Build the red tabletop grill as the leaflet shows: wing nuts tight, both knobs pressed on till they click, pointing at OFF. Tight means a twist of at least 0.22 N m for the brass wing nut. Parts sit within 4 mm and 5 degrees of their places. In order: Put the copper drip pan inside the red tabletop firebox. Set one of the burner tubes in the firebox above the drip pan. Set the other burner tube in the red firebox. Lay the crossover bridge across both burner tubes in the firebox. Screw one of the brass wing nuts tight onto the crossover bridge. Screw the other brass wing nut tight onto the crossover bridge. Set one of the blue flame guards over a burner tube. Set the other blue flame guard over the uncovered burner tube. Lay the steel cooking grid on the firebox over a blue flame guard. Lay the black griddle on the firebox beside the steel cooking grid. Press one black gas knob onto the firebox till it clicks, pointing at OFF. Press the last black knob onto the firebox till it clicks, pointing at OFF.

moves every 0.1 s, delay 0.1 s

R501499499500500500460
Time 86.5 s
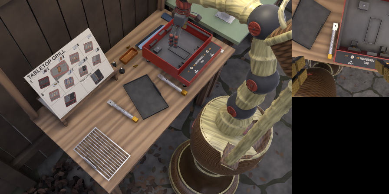C559 R539753494500600500545500589132e593647412

R495503503500497500460
R486510510500491500460
R475519519500485500500
R467526525500481500460
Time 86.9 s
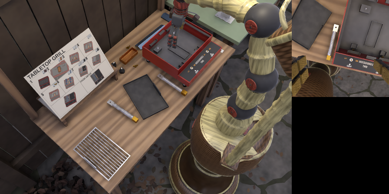C559 R535756496501600499538500593125e591648415

R463529528500479501460
R463529528501478501468
R464528527501477501500
R464528526501477501500
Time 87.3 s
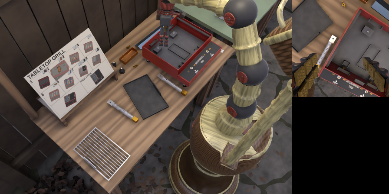C559 R520768508501600499509501600089e578654430

R463528527501478501500
R462529527501478501500
R462529527501478501500
R463529527501477502500
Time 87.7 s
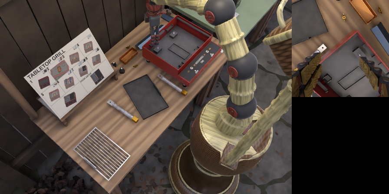C559 R503782521501600499473502596081e562668448

R463528528501477502500
R463527528502478502500
R463528527502478501500
R463528526501478501500
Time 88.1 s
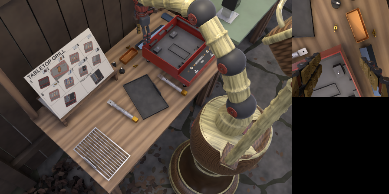C559 R487794533501600499445501583081e550683460

R465531525501479501500
R471535522501481501500
R480540515501486501500
R489541507
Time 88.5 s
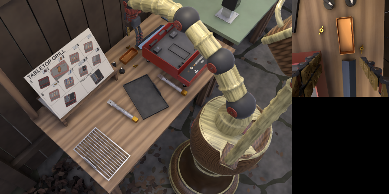C559 R475809542501600499425502566081e540702469

R496540501
R500536499
R501525499
R501510499501500501500
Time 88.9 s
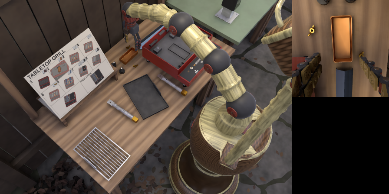C559 R474824543501600499424501565081e538709471

R500499499
hold
hold
R500498499
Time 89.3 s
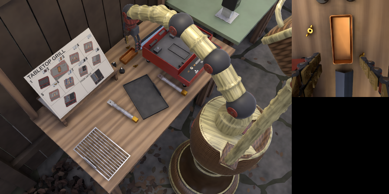C559 R474825543500600500424500565081e538710472

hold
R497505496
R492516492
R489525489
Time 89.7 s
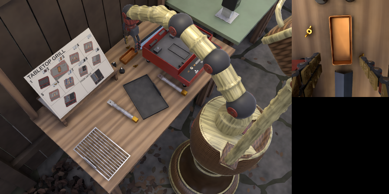C559 R472828542500600500424500565081e536712472

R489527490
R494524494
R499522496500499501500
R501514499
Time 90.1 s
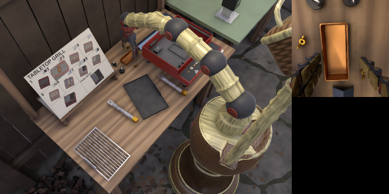C559 R469838539500600499424501565082e533718472

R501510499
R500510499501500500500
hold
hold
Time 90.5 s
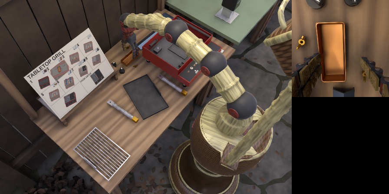C559 R469839539502600499424502565084e532721473

R500498499502500502506
R500487500
R501476501
R504469501
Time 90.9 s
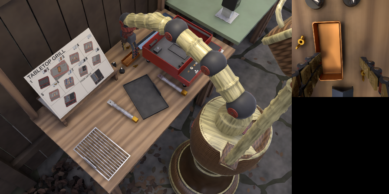C559 R469837540500600500424500565080e533719472

R509474506500500500510
R513485511
R511494510
hold
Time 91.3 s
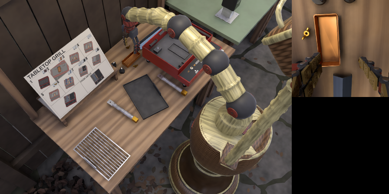C559 R473829543500600500424500565080e536713472

hold
R500497497500500500492
hold
hold
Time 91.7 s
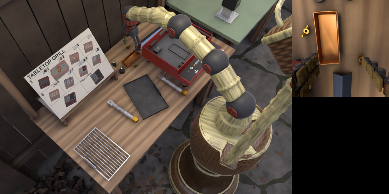C559 R473828543500600500424500565091e537713473

hold
hold
hold
hold
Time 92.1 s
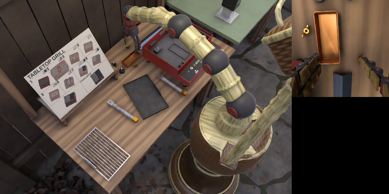C559 R473829544500600500424500565080e537713473

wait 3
R501497498
R501496497
hold
hold
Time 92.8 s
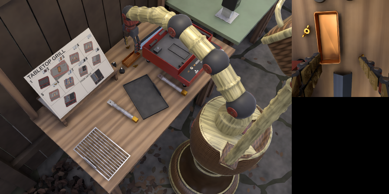C559 R473828543500600500424500565080e537713472

hold
R500501487
R500504475
R500507472501499500500
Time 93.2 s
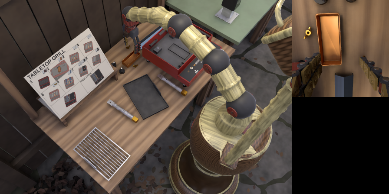C559 R473829539500600500424500565080e536710470

R501510479
R501515488
R501519495499500500500
R500520499
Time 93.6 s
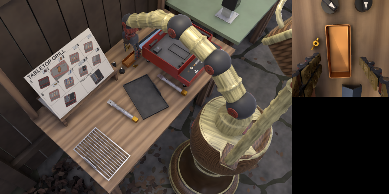C559 R473835533500600500423500564080e535710469

R501518499
R501510498
R501502498
hold
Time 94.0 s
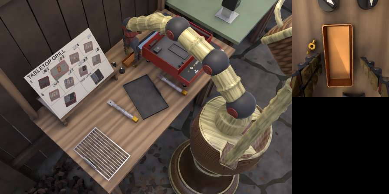C559 R473841533500600500423500564080e534714470

hold
hold
R500499499500500500460
R501498499500500500460
